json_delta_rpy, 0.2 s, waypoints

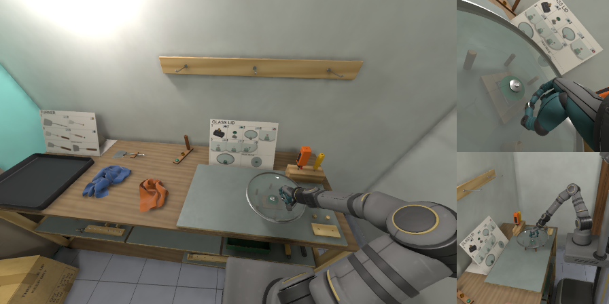R 462 -62 64, 3 1 -100, 94 34 3, 4, tips 16 26 90, 16 49 92, 5 38 52. Base. Camera 23 167 747, 74 8 -67, 11 -99 0

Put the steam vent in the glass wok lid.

{"arm": {"position": {"x": -0.2, "y": -0.9, "z": -3.1}, "grip": 0.00, "thumb": {"thumb_x": 1.2, "thumb_y": 8.2, "thumb_z": -3.2}, "index": {"index_x": 0.5, "index_y": -8.1, "index_z": -4.5}, "middle": {"middle_x": 0.0, "middle_y": 0.0, "middle_z": -0.1}}}
